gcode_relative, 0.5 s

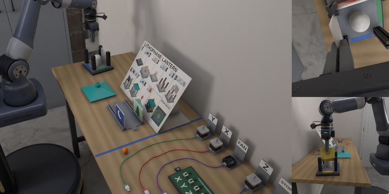R 529 238 170, 0 0 -100, 13 -99 0, 2. Base. Camera 71 -1211 850, 41 69 -59, 88 -48 5

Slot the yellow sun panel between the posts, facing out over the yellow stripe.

G91 G1 X0.5 Y0.2 Z-54.3 A-0.1 B0.2 C0.0 S0.0
